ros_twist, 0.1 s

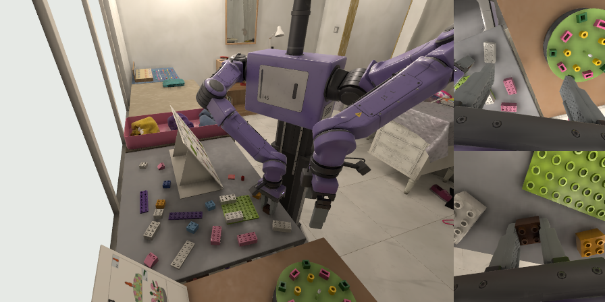R 325 116 19, 0 0 -100, -7 -100 0, 30. L 440 300 233, 0 0 -100, 87 50 0, 94. Base. Camera 904 400 667, -64 -56 -53, -65 76 0

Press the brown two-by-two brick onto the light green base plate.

right_twist: {linear: {x: 0.000, y: 0.000, z: 0.060}, angular: {x: 0.00, y: 0.00, z: 0.00}}
right_gripper: {position: 0.021}
left_twist: {linear: {x: 0.000, y: 0.000, z: 0.000}, angular: {x: 0.00, y: 0.00, z: 0.00}}
left_gripper: {position: 0.094}
cmd_vel: {linear: {x: 0.000, y: 0.000}, angular: {z: 0.00}}
